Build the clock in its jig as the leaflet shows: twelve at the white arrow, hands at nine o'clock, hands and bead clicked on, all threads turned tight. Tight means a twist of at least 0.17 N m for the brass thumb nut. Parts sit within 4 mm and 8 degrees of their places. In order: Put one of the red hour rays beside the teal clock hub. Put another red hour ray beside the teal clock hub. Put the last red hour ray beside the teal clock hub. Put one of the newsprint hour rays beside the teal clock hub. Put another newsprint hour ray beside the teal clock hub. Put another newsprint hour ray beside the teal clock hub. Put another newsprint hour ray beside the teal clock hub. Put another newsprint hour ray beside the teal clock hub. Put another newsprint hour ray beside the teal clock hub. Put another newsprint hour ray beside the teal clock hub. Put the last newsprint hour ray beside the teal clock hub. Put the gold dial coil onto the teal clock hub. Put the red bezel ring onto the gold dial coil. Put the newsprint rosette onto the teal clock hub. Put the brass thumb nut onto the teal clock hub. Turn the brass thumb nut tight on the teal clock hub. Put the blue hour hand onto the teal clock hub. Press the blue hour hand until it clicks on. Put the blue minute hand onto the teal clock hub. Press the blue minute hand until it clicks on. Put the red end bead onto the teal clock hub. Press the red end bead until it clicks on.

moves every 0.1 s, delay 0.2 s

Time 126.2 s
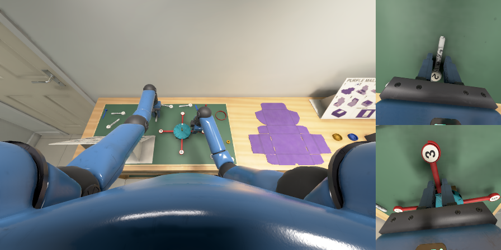C562 R510698343481598501498500400025e545649267 L440704379499598480400500503027e442622315 E500562

hold
hold
R500493499 L500494500
R501481499 L500483500
R506476496499502499500 L506476499499502500500
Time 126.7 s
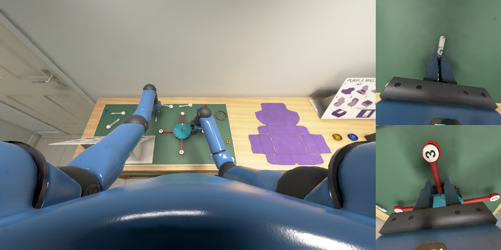C562 R510698343481598501498500400028e545649267 L440704379499598480400500503010e442622315 E500562

R516479490499505498500 L518475497498506500500
R529489480499509496500 L533480497498512499500
R543500471498514494500 L548489496497517499500
R552505465497518493500 L557495495497520499500
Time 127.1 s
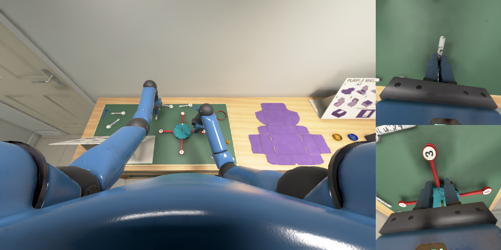C562 R513690341482598501495500400028e546650266 L444695379499598479400500508010e445624312 E500562

R555501463498520493500 L559496493499521499500
R554498461498521494500 L559495490501521498500
R553500460497521494500 L558496487502521498500
R551499460497521494500 L557497484502521498500
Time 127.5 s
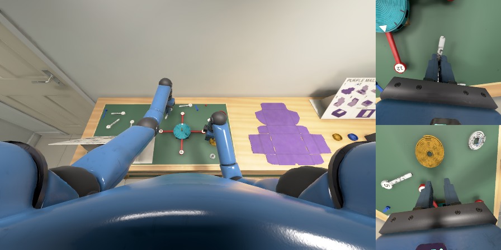C562 R534690327491600501470498405028e551652250 L467692376493597477407502536010e456624312 E500562

R549494463499522494500 L556500482501521499500
R541497468499519494500 L556499483500521500500
R528507474498514495500 L557496485501521500500
R516515483497508497500 L551496485501519500500
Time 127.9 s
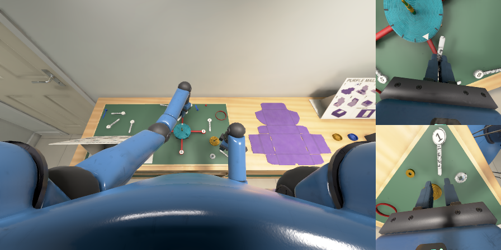C562 R556688310499600500441499420028e551651233 L492691370489598482423502564010e469626306 E500562

R506517492 L542498485501517500500
R501513498 L527505487501513500500
L510515488501507500500
R499501500 L498520490501503500500
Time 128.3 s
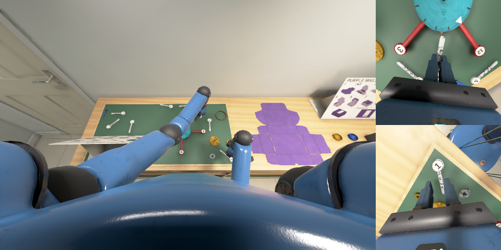C562 R564693301503600496430500429028e548650226 L514690362483598488445501584010e480623303 E500562

L493518494
L493512496
hold
hold
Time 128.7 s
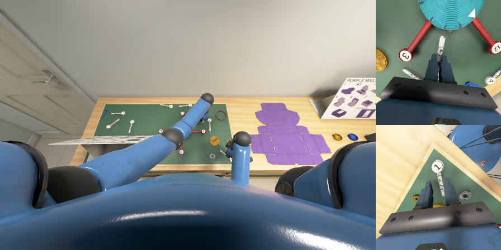C562 R564695301504600496430500428028e549650226 L515698358482598490451500587010e480627299 E500562

hold
hold
R498510499500499500500 L494500497
R497520498500498500500 L489500494
